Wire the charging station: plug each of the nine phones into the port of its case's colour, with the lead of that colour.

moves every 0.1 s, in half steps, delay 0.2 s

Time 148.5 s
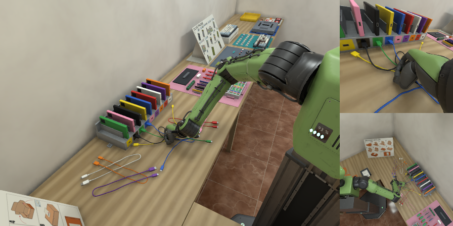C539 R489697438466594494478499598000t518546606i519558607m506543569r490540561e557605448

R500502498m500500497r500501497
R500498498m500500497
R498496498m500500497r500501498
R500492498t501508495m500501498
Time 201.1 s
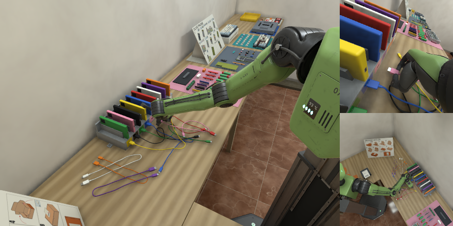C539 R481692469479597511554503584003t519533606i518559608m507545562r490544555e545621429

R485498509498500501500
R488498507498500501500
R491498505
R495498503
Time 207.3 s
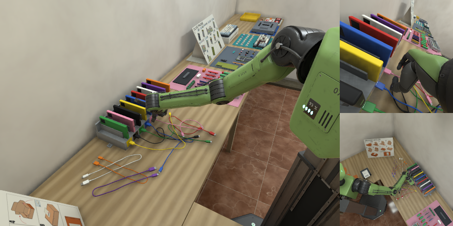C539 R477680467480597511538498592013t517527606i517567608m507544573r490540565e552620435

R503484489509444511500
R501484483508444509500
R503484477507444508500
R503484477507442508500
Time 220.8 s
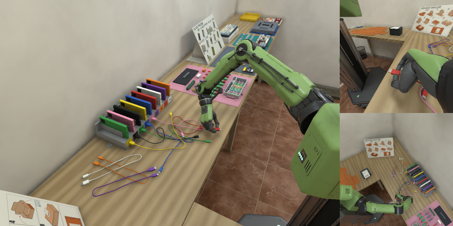C539 R554686445547581465456487411004t518533606i518560608m507544564r490542557e582596471

R556466463466492488500
R553462466466492485500
R551458469467490483500
R550456471468490482500
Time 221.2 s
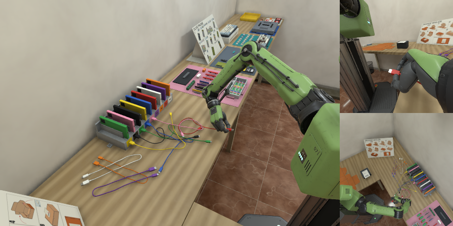C539 R566679437555566449458468415004t518533606i518559608m507544564r490543556e587600474

R544456474471490482500
R538456479474490484500
R530462483479490485500
R523470488483492489500
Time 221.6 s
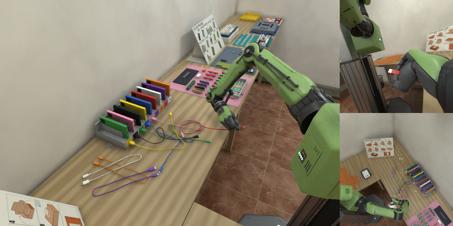C539 R576670431566546441459456420004t518533606i518559608m507544564r490543556e590601475

R513482493491496492500
hold
hold
hold
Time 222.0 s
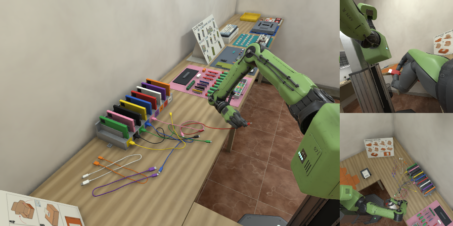C539 R580664429571536440459451423004t518533606i518559608m507544564r490543556e591602475

hold
hold
hold
hold
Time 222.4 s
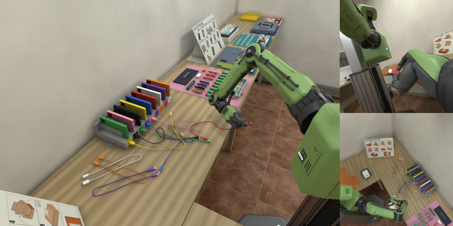C539 R580664429571536440459451423004t518533606i518559608m507544564r490543556e591602475

R489474507497500503500
R479448514493500505500
R472424518490498510500
R472412521490498512500t501510496i502489494m500501499r500501499
R471404526495496516500t502512494i503488492
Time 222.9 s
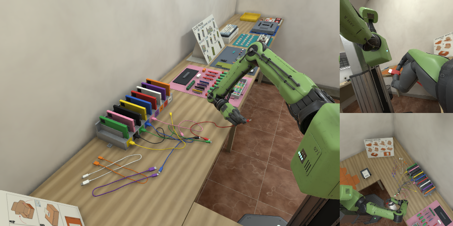C539 R577657430570536439461447425004t518533606i518559608m507544564r490543556e596600476

R472402528499496517500t502514493i503486491
R469402532505500519500t502516492i503485490
R470404537508506522500t502517491i502483489
R470408543511514522500t502518490i503482488
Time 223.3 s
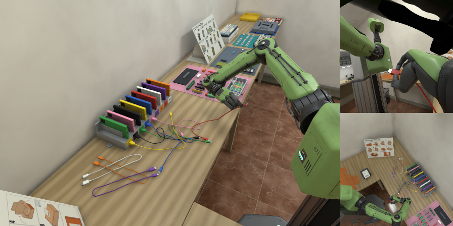C539 R571638436567543440470442425004t519533606i520559608m507545563r490544556e605598477

R469412547512520520500
R469416547512526517500
R472418547512528517500
R475424544510530513500
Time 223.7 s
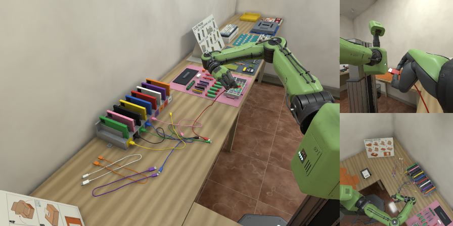C539 R564620445553558438471443423004t519533606i518559608m507545563r490544556e611597477

R476428542508532512500
R477434544504534514500
R481436546501534514500
R485440547500534513500t501517492i504484490
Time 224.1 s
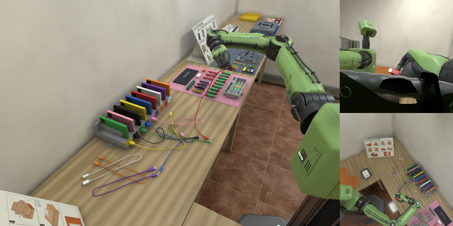C539 R558604454532567432459445427004t519533606i518559608m507545563r490544556e615594477

R488442550497534513500t501516492i503485490
R492444551496532515500t500511495i502489493m500500499
R497444552494532513500t500508496i502491495
R501448550493530512500
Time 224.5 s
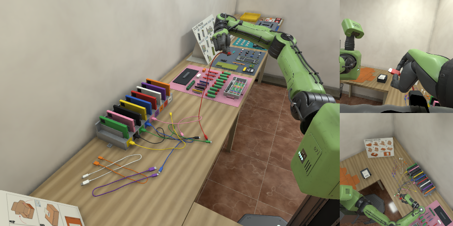C539 R554592464507568427448440439004t519533606i519559608m507545563r490544556e617593476

R503452547493528512500
R504460539493522512500
R506468531495518509500
R503482518496510505500
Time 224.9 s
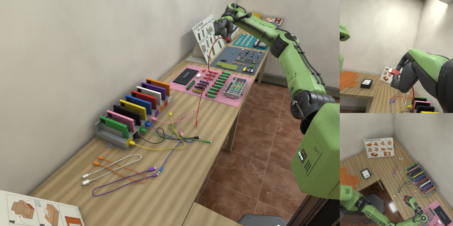C539 R553581474485564425443432453004t519533606i519559608m507545562r490544556e619592476

hold
hold
hold
hold
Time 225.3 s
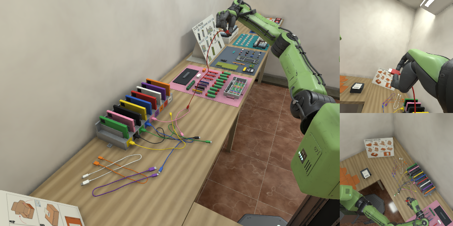C539 R554578478479562424442430459004t519533606i519559608m507545562r490544556e619592476

hold
hold
R498500499
hold
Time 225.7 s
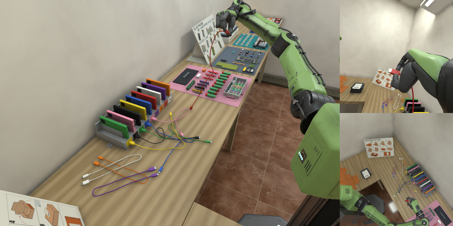C539 R554578478479562424442430459004t519533606i519559608m507545562r490544556e619592476

R498500499
hold
hold
hold
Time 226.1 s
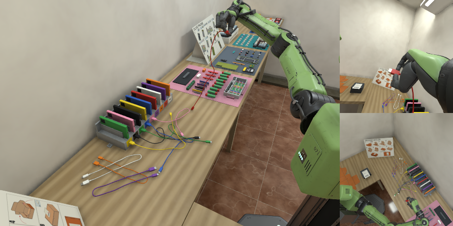C539 R553578477479562424442430459004t519533606i519559608m507545562r490544556e619592476

hold
hold
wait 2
R503514497495496493500
R504530495490490484500
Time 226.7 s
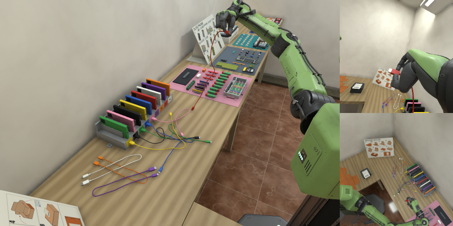C539 R553578477479562424442430459004t519533606i519559608m507545562r490544556e619592476

R504546495485486477500
R504554495485486475500
R501560493484486472500
R499566492484486469500
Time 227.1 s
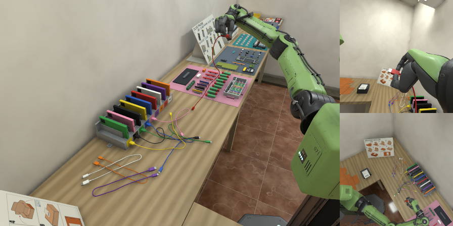C539 R554585476491557419437433460004t519533606i519559608m507545562r490544556e617598477

R495574491485488467500
R494580492489490466500
R495586491492492465500
R498592490492492465500t500509496i501490494m500500501
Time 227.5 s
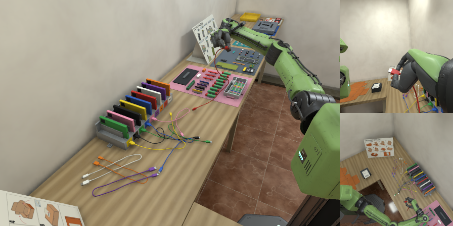C539 R555599475511548413427444460004t519533606i519559608m507545562r490544556e615604478

R504600493492494468500t501511495i502489493
R510606498494498469500t501513494i503487492
R517606501494500472500t501515493i503486491
R523604503497502475500t501517491i502484489
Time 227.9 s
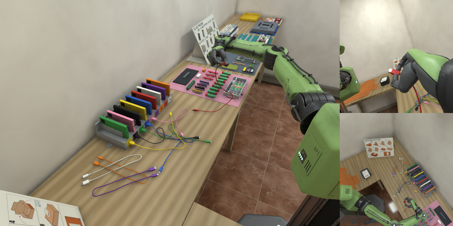C539 R555618473526538411418461459004t519533606i519559608m507545562r490544556e614609479

R530600504499504473500t502518490i502482487
R536596503498506470500i503482488
R536586503498506467500
R534574502499506466500i504483488
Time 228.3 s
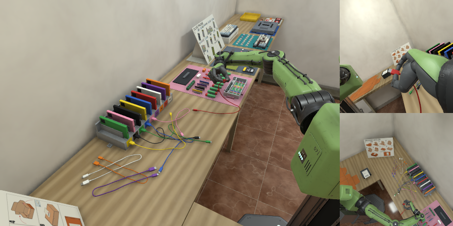C539 R562642474531528409410479463004t519533606i518559608m507545563r490544556e615614478

R530560501499506463500
R526550500499506463500
R522544502501506464500
R517540504503508464500t501514493i503486491
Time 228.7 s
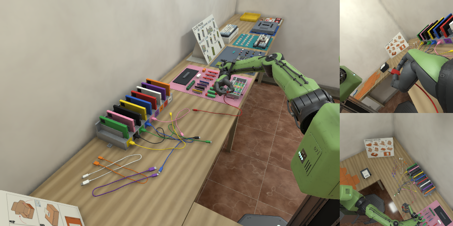C539 R568654474532519407406499467004t519533606i518559608m507545563r490544556e616616478

R509540505505510465500t500509496i502490494m500500499
R501540506509512466500t500508497i502491495
R486538511516514471500
R469536516522516476500
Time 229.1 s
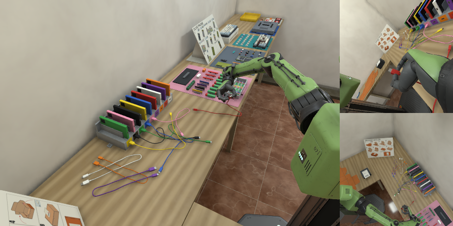C539 R571663475530513405407527475004t519533607i518559608m507545562r490544556e615616478

R458532520525516485500
R452526520526516490500t500509496i501490494m500500501
R457520521523514493500t501511495i502489493
R465514518519512495500t500508497i502491495
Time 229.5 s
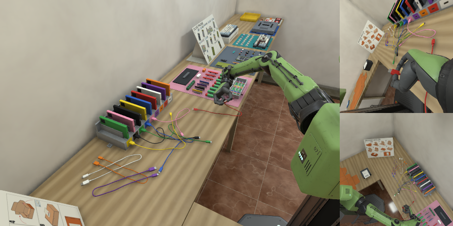C539 R564670478522523405409541488004t519533607i519559608m507545562r490544556e611612479

R481508510
R492502504t500508496
hold
hold
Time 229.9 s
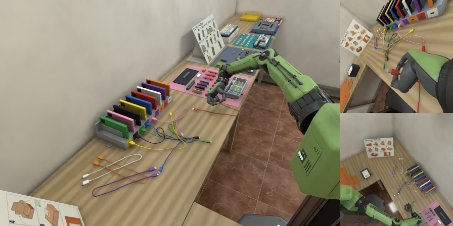C539 R558673481517532407410544499004t519533607i519559608m507545563r490544556e609611478

hold
hold
hold
hold
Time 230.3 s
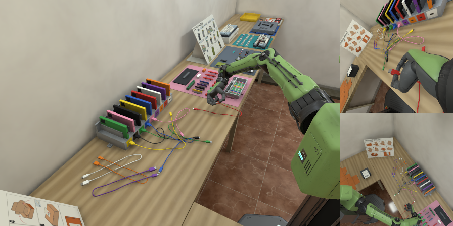C539 R558673481517532407410544499004t519533606i519559608m507545563r490544556e609611478

hold
hold
R481496505506504508500
R457490511513508519500
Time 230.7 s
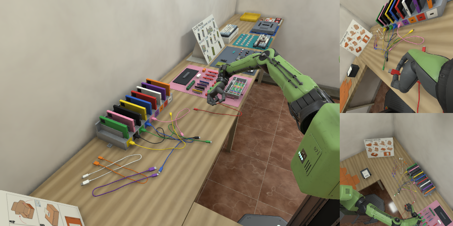C539 R558673481517532407410544499004t519533606i519559608m507545563r490544556e609611478

R432484520520516526500
R418482528526522531500
R412484539528530536500t501509496i501490494
R414486546528534536500t501511495i502489493
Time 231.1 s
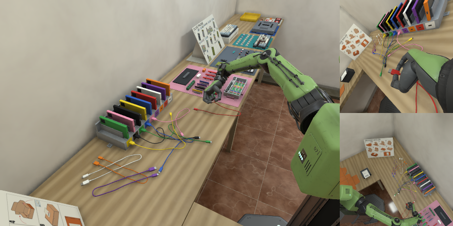C539 R547671484505543410405531510004t519533606i519559608m507545563r490544556e610610478

R417488554528540533500t502513494i503487492
R422492558526542529500t501515493i503486491
R431498552518546528500t501517491i502484489
R438508545512548530500t501518490i502482488
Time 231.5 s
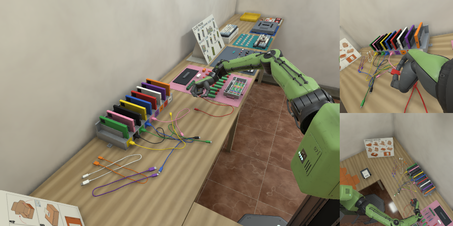C539 R529668495472558423407504537004t519533606i520559608m507545563r490544556e614613479

R437520523504548527500t502518490
R435528504501550521500
R441526503506550508500
R453518513515550494500
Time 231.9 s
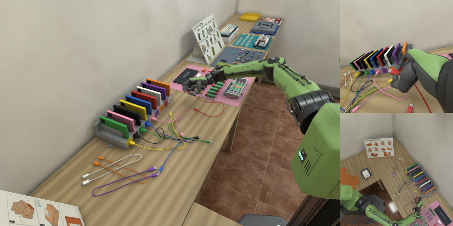C539 R515670502439554442425484564004t519533607i519559608m507545563r490544556e619626477

R469512519521552486500
R486506517521552486500
R503498513521552486500t501514493i502486491
R518494510521552486500t500510496i501490494m500500499
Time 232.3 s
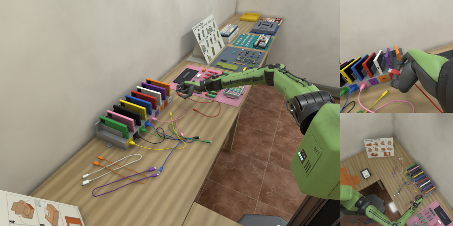C539 R505674506426561473451478584004t519533607i519559608m507545563r490544556e619627477

R532490505523552485500t501508497i501491495
R545484505523550485500t501510495i502490493e495482503
R557484518524548483500t501512494i502488492e493478505
R567490532525546482500t501514493i502486491m500500501
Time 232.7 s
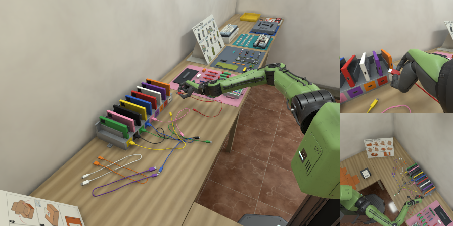C539 R511672509430570514485466593004t519533607i519559608m507545562r490544556e619625477

R574504529514550486500t501516492i503485490
R577520516502554491500t502518491i504484489
R574526498495552493500t501518490i504483488
R567524485494544495500
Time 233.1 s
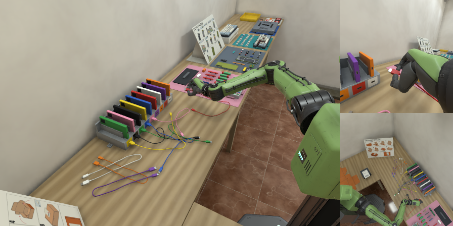C539 R524672515445573541509457590004t519533607i518559608m507545563r490544556e620631476

R555520477494536495500
R542516480494526495500
R524510489495516496500
Rt501514493i503486491
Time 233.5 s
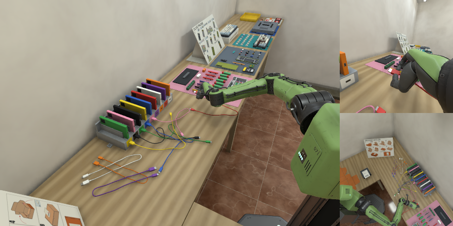C539 R537677512461577551533460586004t519533607i518559608m507545563r490544556e620641473

Rt500510495i502490494m500500499
Rt500508496i502492495
hold
hold
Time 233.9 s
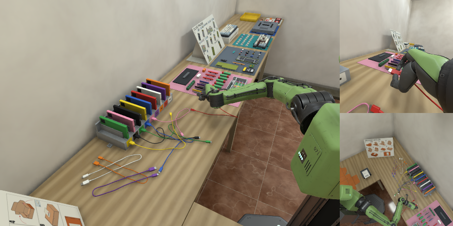C539 R539678511465578552537461584004t519533607i518559608m507545562r490544556e620642472

hold
R499498502
hold
hold
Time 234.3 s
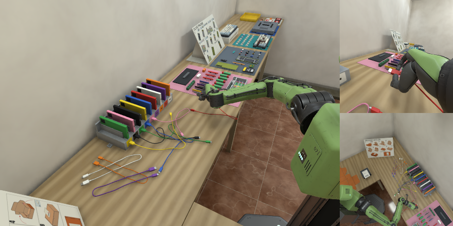C539 R539678511465578552537461584004t519533606i519559608m507545562r490544556e620642472

hold
hold
hold
B500500504
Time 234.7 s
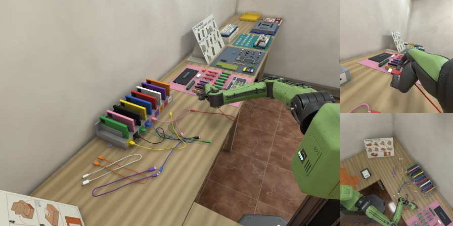C539 R539678512465578552537461584004t519533606i519559608m507545562r490544556e620643472

B500500518
B500500536
B500500551
R497500497 B500500555
